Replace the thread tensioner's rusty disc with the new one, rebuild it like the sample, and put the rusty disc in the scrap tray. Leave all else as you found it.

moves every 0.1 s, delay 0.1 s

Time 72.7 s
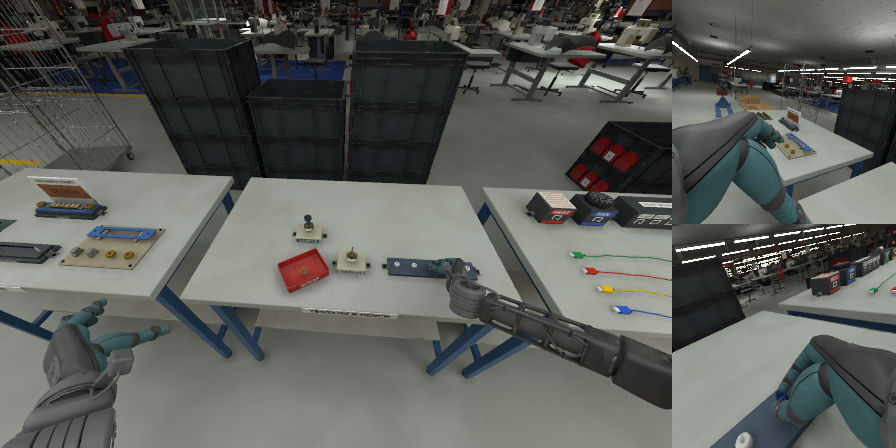C545 R582662363463567565587500549004t515533624i515560626m507544574r490540566e633599256 L408597292496567574592531477096t515512623i521394624m504394625r487393622e412645197 E481545

Rt501505499i501495499m500500497r500500497
Rm500500497r500500497
Rm500500497r500501498
R500498499
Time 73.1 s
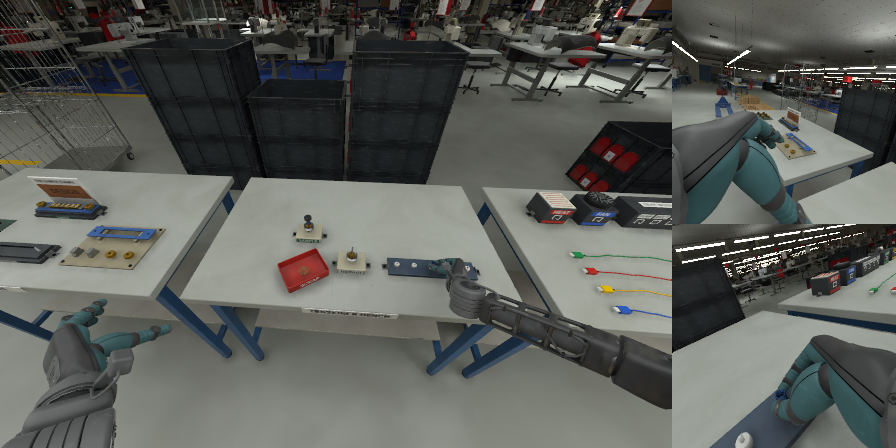C545 R582662363463567565587500549004t515533625i516560626m507544570r490540562e633599256 L408597292496567574592531477096t515512623i521394624m504394625r487393622e412645197 E481545

R500491499
R499484500
R494480501
R487479501500499500500
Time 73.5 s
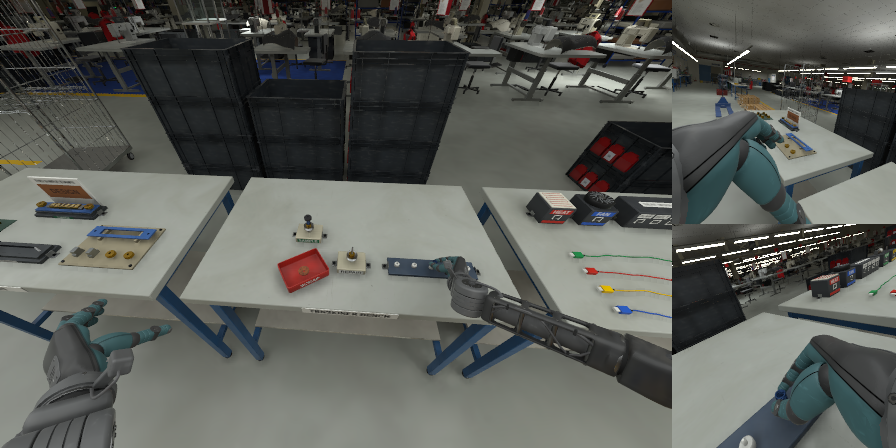C545 R581658363463567565587500549004t515533625i516560626m507544568r490541561e634597256 L408597292496567574592531477096t515512623i521394624m504394625r487393622e412645197 E481545

R473482502500496500500e495502508
R460485504500494500500e489514511
R451486505500493500500e483523513
R447486504499492500500e479524515
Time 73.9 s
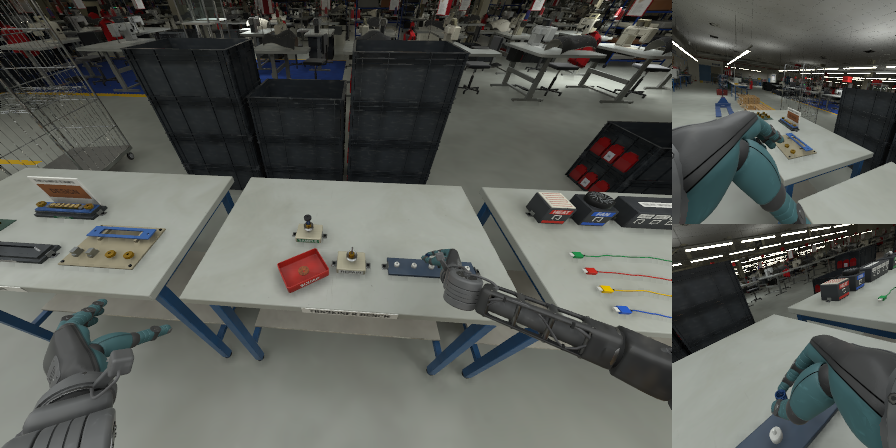C545 R570650364460567563584500554004t515533625i516560626m507544568r490541561e632598259 L408597292496567574592531477096t515512623i521394624m504394625r487393622e412645197 E481545

R447485504500492500500e476523517
R447486505500492500500e474521519
R447486505500492500500
R447485505500492501500
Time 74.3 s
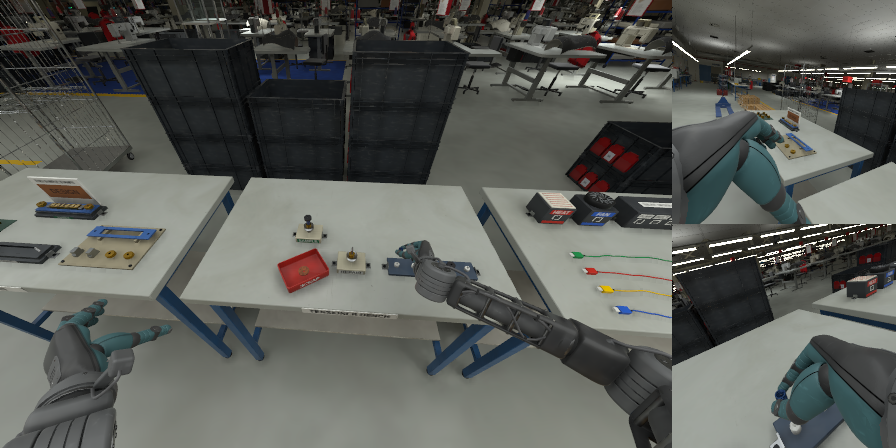C545 R547644366454567557577500563004t515533625i516560626m507544568r490541561e622608266 L408598292496567574592531477096t515512623i521394624m504394625r487393622e412645197 E481545

R447486505500492501500
R448486505500492500500e466511521
R451488505500493500500e468507519
R458493504500494500500e472506515
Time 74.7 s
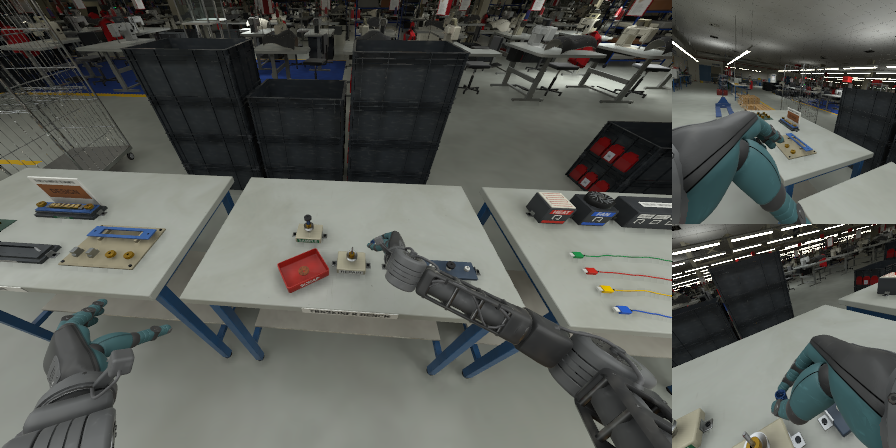C545 R524638368447567551569500572004t515533625i516560626m507544568r490541561e608615275 L408597292496567574592531477096t515512623i521394624m504394625r487393622e412645197 E481545

R474506502500496500500e482506507
R489516501
R498513500
R500505499
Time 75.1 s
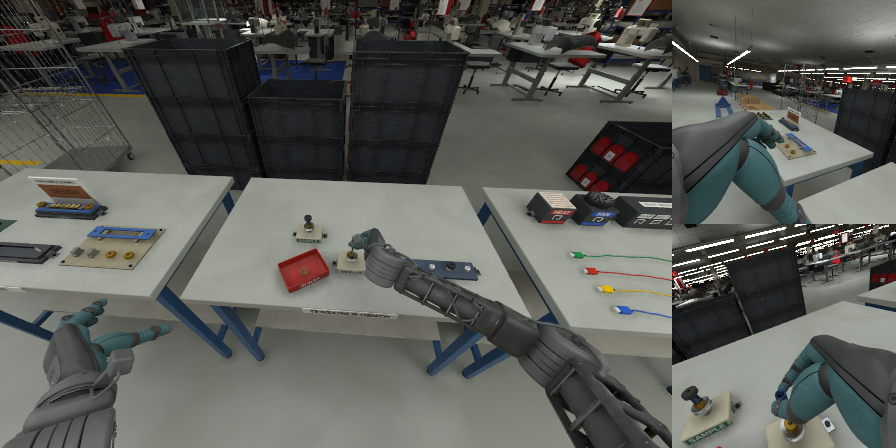C545 R511639369444567548565500576004t515533625i516560626m507544568r490541561e599618279 L408597292496567574592531477096t515512623i521394624m504394625r487393622e412645197 E481545

hold
hold
R501502501
R500504501
